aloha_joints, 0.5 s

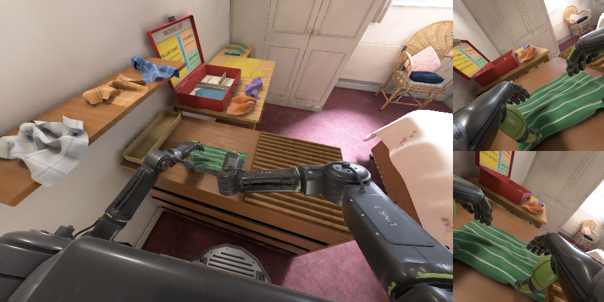R joints 67 5 -105 97 10 -85 115, 471 93 754, 29 16 -94, 95 -10 28, 70, tips 15 4 125, 21 89 126, 4 89 126, -12 90 122, -27 91 108. L joints 2 31 -7 113 31 -53 15, 489 235 755, 26 -22 -94, -95 10 -28, 70, tips 15 -4 124, 21 -89 125, 4 -89 125, -12 -90 122, -28 -92 108. Torso joints 350. Base. Head 12 50. Camera 97 18 1314, 63 13 -77, 21 -98 0
[0.028, 0.542, -0.126, 1.974, 0.539, -0.928, 0.261, 0.73, 0.015, -0.004, 0.124, 0.021, -0.089, 0.125, 0.004, -0.089, 0.125, -0.012, -0.090, 0.122, -0.028, -0.092, 0.108, 1.171, 0.088, -1.827, 1.686, 0.176, -1.476, 2.003, 0.73, 0.015, 0.004, 0.125, 0.021, 0.089, 0.126, 0.004, 0.089, 0.126, -0.012, 0.090, 0.122, -0.027, 0.091, 0.108, 0.350, 0.000, 0.000, 0.000, 0.208, 0.872]

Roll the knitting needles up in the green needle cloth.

[0.055, 0.547, -0.157, 1.929, 0.560, -1.011, 0.273, 0.71, 0.015, -0.005, 0.124, 0.021, -0.088, 0.125, 0.004, -0.088, 0.125, -0.012, -0.089, 0.122, -0.027, -0.089, 0.110, 1.154, 0.093, -1.811, 1.647, 0.274, -1.406, 1.981, 0.71, 0.015, 0.005, 0.125, 0.021, 0.088, 0.126, 0.004, 0.088, 0.126, -0.012, 0.089, 0.122, -0.027, 0.090, 0.108, 0.349, 0.000, 0.000, 0.000, 0.206, 0.872]
